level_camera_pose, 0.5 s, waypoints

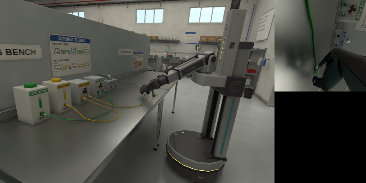R 98 425 1438, 16 59 79, -98 6 16, 15, tips 15 23 122, 15 71 123, 6 36 87, -9 32 78, -19 32 70. Base. Camera 443, 2 27 96, 100 -6 0
R525606609516559579402506516015t500500500i500500500m500500500r500500500l500500500 B500500500

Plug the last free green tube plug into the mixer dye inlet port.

R524608609516559579401505516012t500505500i500498500m500500499r500500499l501500500
